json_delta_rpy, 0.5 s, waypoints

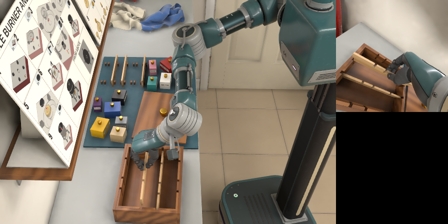R 581 163 114, 4 -2 -100, 95 -30 4, 0, tips 15 39 124, 25 53 126, 7 54 125, -10 40 59, -20 37 57. Base. Camera 647 893 1043, -13 -70 -70, -98 19 0

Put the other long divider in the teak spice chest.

{"arm": {"position": {"x": 0.1, "y": 0.2, "z": -11.0}, "rotation": {"roll": -0.5, "pitch": 0.3, "yaw": -1.1}, "thumb": {"thumb_x": 2.9, "thumb_y": 24.4, "thumb_z": -10.8}, "index": {"index_x": -4.7, "index_y": -13.7, "index_z": -5.9}, "middle": {"middle_x": -1.8, "middle_y": -11.9, "middle_z": -6.2}, "ring": {"ring_x": -0.3, "ring_y": 0.1, "ring_z": 0.0}, "little": {"little_x": 0.9, "little_y": 0.0, "little_z": 0.3}}, "base": {"forward": -0.1, "left": 0.0, "turn_left": 0.0}}
